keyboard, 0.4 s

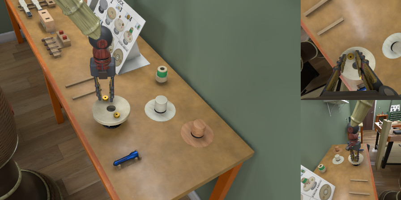R -139 843 842, 0 100 -1, 100 0 9, 32. Camera 1790, 4 71 70, 100 -5 0

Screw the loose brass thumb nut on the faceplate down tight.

> s1 q47
